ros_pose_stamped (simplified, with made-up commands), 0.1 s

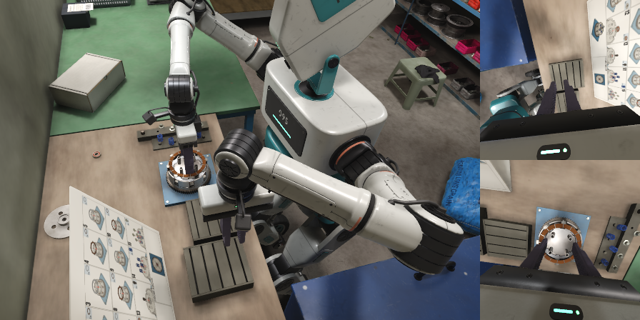R 395 -92 90, 0 0 -100, -14 -99 0, 64. L 400 249 206, 0 0 -100, 99 -17 0, 20. Base. Camera 565 572 855, -31 -59 -74, -91 41 5
right_pose: {position: {x: 0.3949, y: -0.0918, z: 0.0904}, orientation: {x: 0.997, y: -0.073, z: 0.001, w: 0.001}}
right_gripper: {position: 0.0644}
left_pose: {position: {x: 0.3995, y: 0.2489, z: 0.2063}, orientation: {x: -0.764, y: -0.645, z: 0.001, w: 0.001}}
left_gripper: {position: 0.0200}
base: {forward: 0.0000, left: 0.0000, turn_left: 0.000}

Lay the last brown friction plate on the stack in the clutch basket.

right_pose: {position: {x: 0.3949, y: -0.0918, z: 0.0754}, orientation: {x: 0.997, y: -0.072, z: 0.001, w: 0.000}}
right_gripper: {position: 0.0672}
left_pose: {position: {x: 0.3996, y: 0.2488, z: 0.2061}, orientation: {x: -0.764, y: -0.645, z: 0.001, w: 0.001}}
